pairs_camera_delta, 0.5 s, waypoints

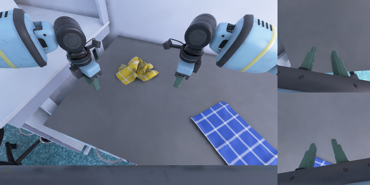R 163 -49 509, -3 57 82, 39 -75 54, 38. L -185 -34 499, 0 58 81, 79 50 -35, 37. Base. Head 0 54. Camera 1264, 0 -58 -81

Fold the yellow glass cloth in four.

R: position x=+3 y=-38 z=+47 rotation rx=+0.9 ry=+5.2 rz=+10.1 grip=-1 | L: position x=+54 y=-34 z=+48 rotation rx=+1.1 ry=-19.3 rz=-26.9 grip=-1 | base forward=+0 left=+0 turn_left=+0.0
